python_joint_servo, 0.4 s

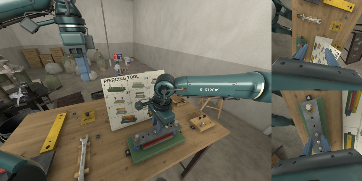R joints 106 17 -101 105 -77 81 -40, 388 -10 126, 0 0 -100, 82 57 0, 29. L joints 146 52 -111 102 -53 107 -6, 368 259 358, 1 0 -100, 82 57 0, 58. Torso joints 373. Base. Camera 116 21 473, 83 20 -53, 23 -97 0
right.servo_j([1.855, 0.305, -1.762, 1.829, -1.336, 1.405, -0.698])
right.gripper.move(0.029)
left.servo_j([2.545, 0.911, -1.930, 1.779, -0.920, 1.873, -0.099])
left.gripper.move(0.058)
torso.move(0.373)
base.move(0.000, 0.000, 0.000)

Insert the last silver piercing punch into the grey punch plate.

right.servo_j([1.872, 0.516, -1.753, 1.806, -1.327, 1.482, -0.920])
